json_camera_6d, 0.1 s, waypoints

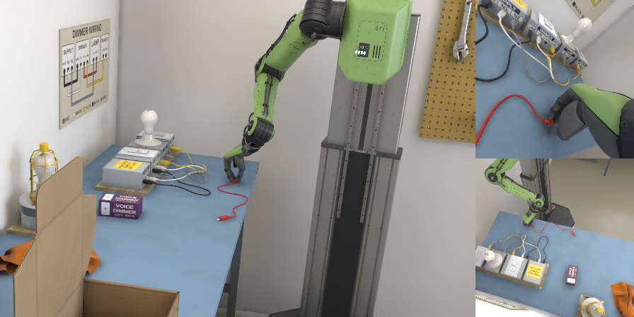R -7 67 2088, 4 91 41, -77 -23 59, 6, tips 15 35 124, 24 56 125, 8 57 125, -10 41 61. Base. Camera 701, 9 -95 -30
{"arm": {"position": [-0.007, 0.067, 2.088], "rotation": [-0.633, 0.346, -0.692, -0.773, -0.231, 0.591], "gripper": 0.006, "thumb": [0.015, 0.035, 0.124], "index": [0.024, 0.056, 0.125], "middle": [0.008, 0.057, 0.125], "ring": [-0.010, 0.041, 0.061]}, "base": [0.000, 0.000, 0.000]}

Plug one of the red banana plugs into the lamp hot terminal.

{"arm": {"position": [-0.006, 0.056, 2.085], "rotation": [-0.631, 0.343, -0.696, -0.775, -0.225, 0.591], "gripper": 0.000, "thumb": [0.019, 0.064, 0.111], "index": [0.021, 0.043, 0.120], "middle": [0.006, 0.043, 0.119], "ring": [-0.010, 0.041, 0.058]}, "base": [0.000, 0.000, 0.000]}
